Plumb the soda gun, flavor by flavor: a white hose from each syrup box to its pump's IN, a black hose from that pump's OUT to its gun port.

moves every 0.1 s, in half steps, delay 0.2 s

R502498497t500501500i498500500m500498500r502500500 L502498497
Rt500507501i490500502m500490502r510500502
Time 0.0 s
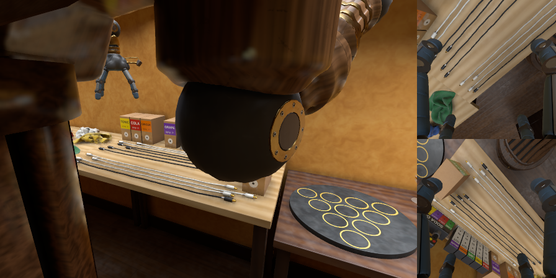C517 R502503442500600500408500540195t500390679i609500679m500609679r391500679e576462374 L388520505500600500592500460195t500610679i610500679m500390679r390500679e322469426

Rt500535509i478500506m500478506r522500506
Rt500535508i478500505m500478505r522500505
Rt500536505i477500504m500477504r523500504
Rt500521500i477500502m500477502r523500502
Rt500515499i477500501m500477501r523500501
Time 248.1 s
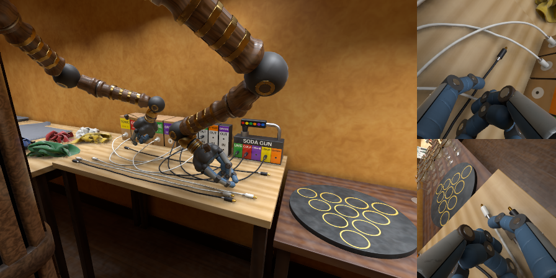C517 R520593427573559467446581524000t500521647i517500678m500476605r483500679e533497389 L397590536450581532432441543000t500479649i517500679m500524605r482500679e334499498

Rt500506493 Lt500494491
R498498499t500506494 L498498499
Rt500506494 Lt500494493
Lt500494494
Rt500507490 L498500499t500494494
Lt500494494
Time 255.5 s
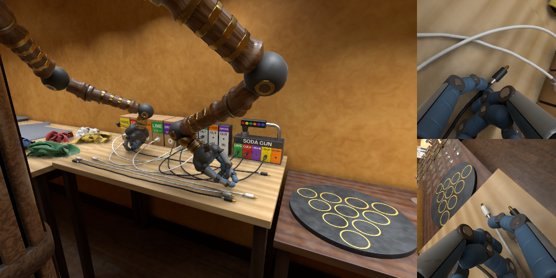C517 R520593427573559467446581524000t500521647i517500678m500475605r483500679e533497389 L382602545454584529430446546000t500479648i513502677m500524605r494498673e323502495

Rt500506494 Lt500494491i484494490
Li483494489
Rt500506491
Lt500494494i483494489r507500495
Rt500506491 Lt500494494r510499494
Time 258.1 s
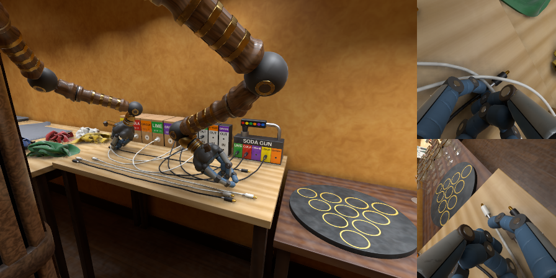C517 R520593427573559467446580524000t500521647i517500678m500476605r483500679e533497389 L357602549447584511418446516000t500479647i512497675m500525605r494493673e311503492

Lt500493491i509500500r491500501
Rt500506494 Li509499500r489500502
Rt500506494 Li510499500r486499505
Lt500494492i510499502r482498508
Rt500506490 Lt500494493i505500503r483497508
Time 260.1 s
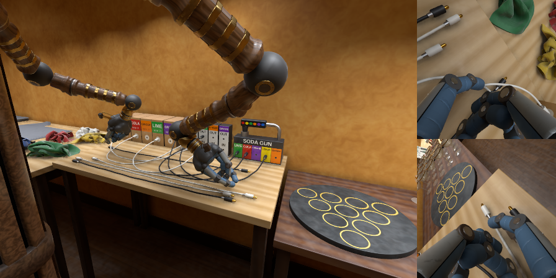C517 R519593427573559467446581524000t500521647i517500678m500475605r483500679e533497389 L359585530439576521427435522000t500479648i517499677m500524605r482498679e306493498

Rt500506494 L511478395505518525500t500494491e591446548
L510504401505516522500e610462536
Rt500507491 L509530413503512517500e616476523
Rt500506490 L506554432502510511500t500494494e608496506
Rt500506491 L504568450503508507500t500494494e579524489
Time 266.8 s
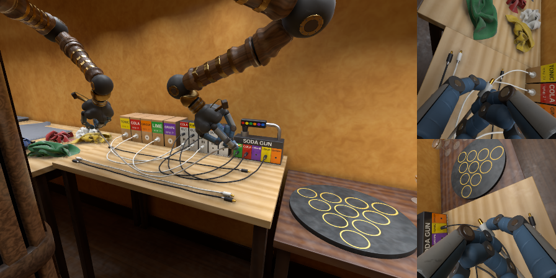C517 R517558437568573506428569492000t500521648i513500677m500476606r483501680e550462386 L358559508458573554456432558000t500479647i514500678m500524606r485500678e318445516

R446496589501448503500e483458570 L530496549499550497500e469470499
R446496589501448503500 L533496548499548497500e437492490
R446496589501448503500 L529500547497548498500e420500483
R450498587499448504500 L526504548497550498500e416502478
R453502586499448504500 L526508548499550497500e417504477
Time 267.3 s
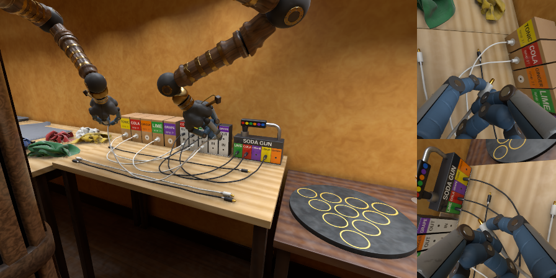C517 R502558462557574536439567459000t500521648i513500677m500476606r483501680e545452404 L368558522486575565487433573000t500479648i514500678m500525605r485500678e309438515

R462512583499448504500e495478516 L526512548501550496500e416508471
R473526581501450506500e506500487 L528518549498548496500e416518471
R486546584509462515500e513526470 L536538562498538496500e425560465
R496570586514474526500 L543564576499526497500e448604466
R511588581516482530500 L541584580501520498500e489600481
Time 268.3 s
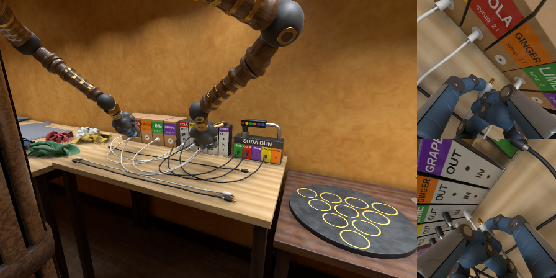C517 R495589509505572569451562439000t500521648i513500677m500475605r483501680e543470399 L388588558525576560530435570000t500479648i514500678m500525605r485500678e292466505

R521518538 L518518538
R520514535 L516514537
R512508522 L512508522
L503500507
hold
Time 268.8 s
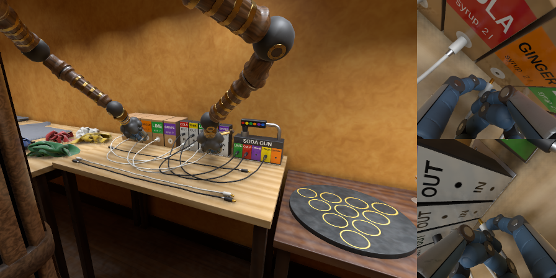C517 R500595519502571571450562439000t500521648i513500677m500476606r483501680e539475403 L393594568526575560530434569000t500479647i514500678m500524606r485500678e299470506

hold
hold
hold
R501500498
R502500497
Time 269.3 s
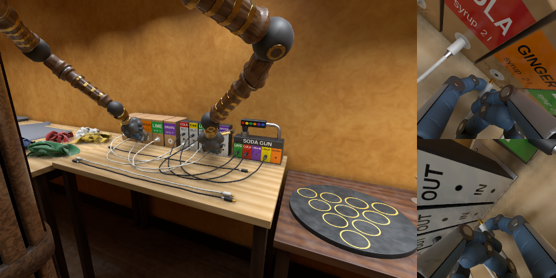C517 R500595519502571571450562440000t500521648i513500677m500476605r483501680e539475403 L393594568526575560530434569000t500479648i514500678m500525605r485500678e299470506

hold
hold
hold
R501498506497500501500 L499498504496512502500e499494502
R501498513496500502500 L501496510495520504500e499488504
R502496516496500502500 L501496513496516502500e506486506
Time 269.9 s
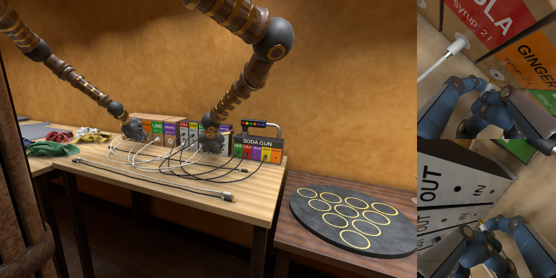C517 R500595519502571571450562440000t500521648i513500677m500476606r483501680e539474404 L393594568527576560531435569000t500479647i514500678m500524606r485500678e299470506

R500496512497500501500 L502496508497508501500e512490508
R502496508 L503496507
R504498505 L504496505
R506498506 L502496504
R504498505 L502498504
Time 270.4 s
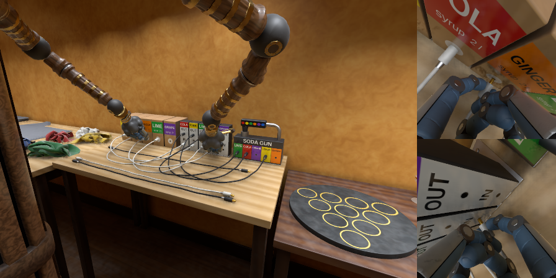C517 R501595523501573569449560438000t500521648i513500677m500476606r483501680e538471408 L394594571531578555539437567000t500480648i514500678m500525605r485500678e299467507

R502498504
hold
R502498501
hold
hold
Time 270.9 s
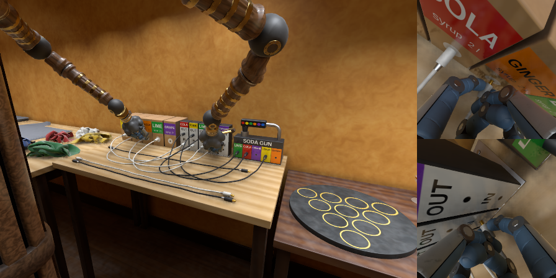C517 R501595524501573569449560438000t500521648i513502677m500476606r484502680e537471409 L394593572531578555539437567000t500479647i514499678m500524606r485499678e300467508

hold
hold
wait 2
L502498501
R503496502 L503496502
R506494506 L507494504
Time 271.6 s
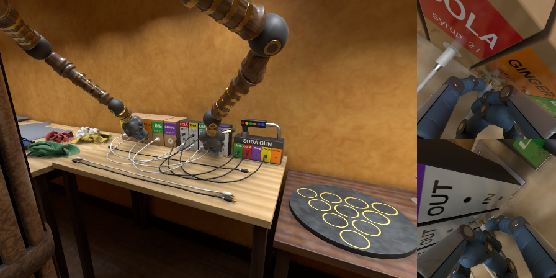C517 R501595524501573569449560438000t500521648i513502677m500476606r483503680e537471409 L394593572531578555539437567000t500480647i514499678m500524606r485499678e300467508

R508494510 L509494508
R508494510 L510494511
R506496509t500509488 L505494510
R504494508t500512482 L503496509
R503494507m500498507 L502496508
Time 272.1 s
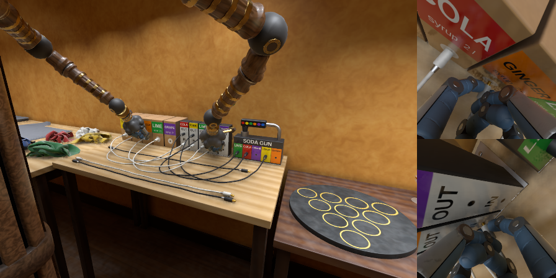C517 R502594525501573569449559438000t500521648i513504677m500476606r483505680e537470410 L395593573531578555539437568000t500479648i514495677m500525606r485496678e301466509

Rt500512483i482495489m500498507 L503496509
R503494507m500498506 L503496509
R504494505 L503496507
R503498499 L500498500
R499502494 L499502494
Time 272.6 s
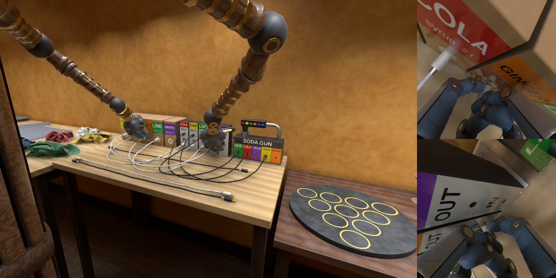C517 R502594525501573568449559438000t500523645i513505677m500476605r484506680e537470410 L395592573531578554539437568000t500480647i514495677m500524606r485496678e302466509

L499502494
hold
hold
Li509500500r491500500
Lt500494493
Lt500494494i509500500r491500500
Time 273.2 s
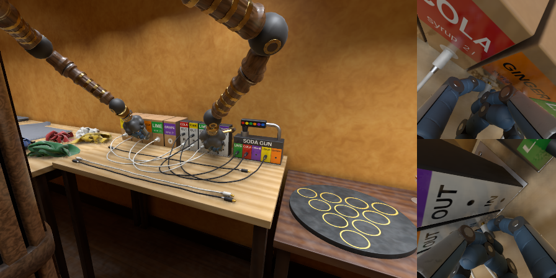C517 R502594525501573569449560438000t500523645i513503677m500477605r483503680e537470409 L395593573531578555539437568000t500479648i514497677m500525606r485499678e301466508

Li508500501r494500501
Li501501501r501500501
Lt500493490i498502501r503501501
Li496502501r504501501
hold
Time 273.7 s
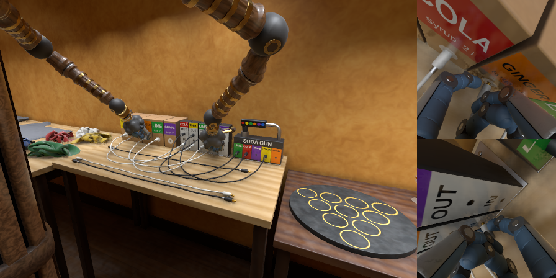C517 R502594525501573569449560438000t500523644i513503677m500477605r483503680e537470409 L395593573531578555539437567000t500480649i524498678m500524606r477499678e301467508

hold
Ri509500501r501500500
Lt500494493
Ri509500501
Ri509500500 Lt500494494
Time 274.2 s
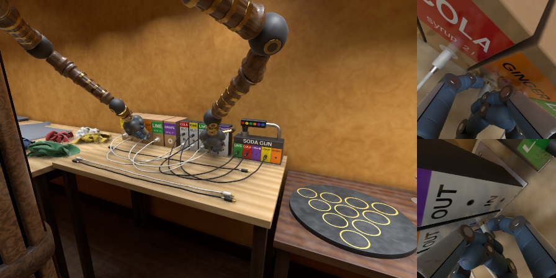C517 R502594525501573569449560438000t500523644i517503677m500477605r483503680e537470409 L395593573531578555539437567000t500479647i520499678m500525605r480500679e301467508

Ri502500499m500498506r501499499 Lt500494494
Ri499500499r502499498 L499498497
Ri497500500r502498498
Rr503498498 Lt500493490
hold
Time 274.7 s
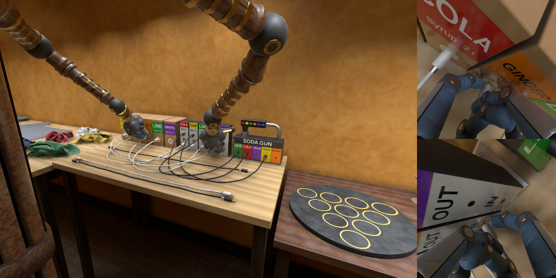C517 R502594525501573569449560438000t500523645i522503677m500477604r483503680e537471409 L395593573531578555539437567000t500480648i520499678m500524606r480500679e301467508

Rr503499499
Rr503500500
Lt500494493
Rr502501501
Rr502502501 Lt500494494
R498502492r501502500 L497500493501498498500t500494494
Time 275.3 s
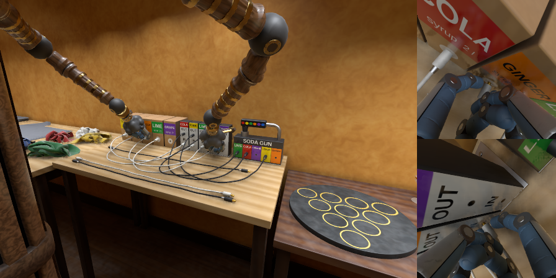C517 R502594525501573569449560438000t500523644i521503677m500477604r484503680e537471409 L395593573531578555539437567000t500479648i520499678m500525605r480500679e301467508

R494504484503502499500r501501499 L495504485504496498500
R491506477505504496500r498501499 L494508477507492497500
R489504476507504497500r496500499 L495506475508492496500t500493490
R489504476507502497500r495499499 L492506476508492496500
R489504476507502497500r499499499 L494508477507492497500
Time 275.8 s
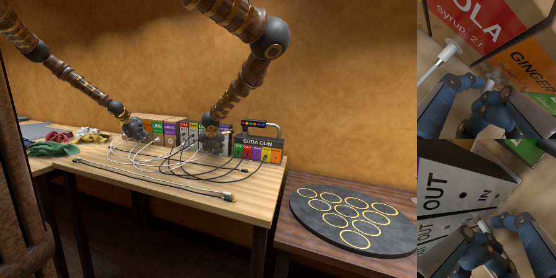C517 R501595521504571571449562441000t500523645i521503677m500476604r482504681e538475404 L394594569530575559534434567000t500480648i520499678m500524606r480500679e297473505

R492504483506502499500i499499501r501498499 L495506482506492499500
R496502492503502499500i499498501r501498499
Ri499498501r501498499 Lt500494493
Rr500498500 L500498500501500498500t500494494
hold
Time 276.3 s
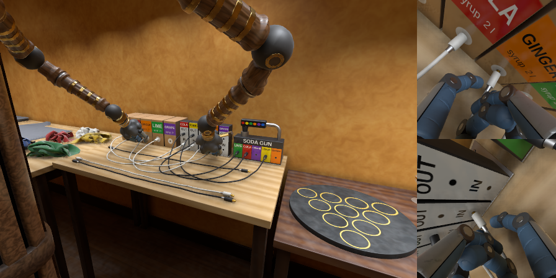C517 R499596518506568573449565444000t500523645i520501678m500476604r481501679e538480400 L393595566528572563530431566000t500479647i520499678m500525605r480500679e294479501

L499498497
Lt500493491
R499498497
hold
R499498497 Lt500494492
hold
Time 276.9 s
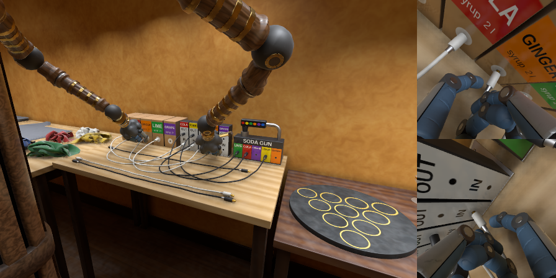C517 R499596518506568573449565444000t500523646i520501678m500476603r480500679e538480399 L393595566529572563529431566000t500479647i520499678m500525605r480500679e294479501

R499498497 Lt500494493
Lt500494494
hold
Lt500494494
L498496499
L496496499502500501500t500493491
Lt500493490
hold
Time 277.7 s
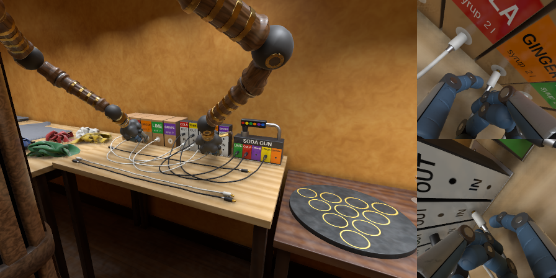C517 R499596518506568573449565444000t500523645i520501678m500476604r481500679e538480399 L393595566529572563529431566000t500479648i520499678m500524606r480500679e293479501

Lt500494492
hold
Lt500494493i491501499r509500499
Lt500494494i481501489r519500489
Lt500494495i481500489r519500489
Li482500488r519500488
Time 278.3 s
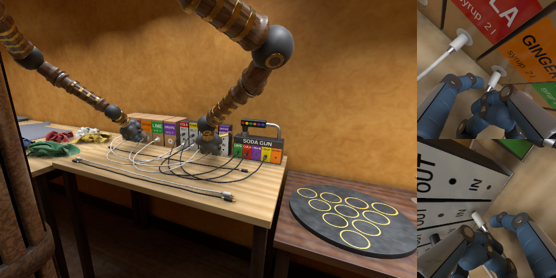C517 R499596518506568573449565444000t500523644i520501678m500476604r481500679e538480399 L392595566528572564530430565000t500479648i513500677m500525605r487500677e293479501

Li482499487r518499488
Lt500493491
Lt500493490m500502507
hold
Lt500494492
Lr518500488
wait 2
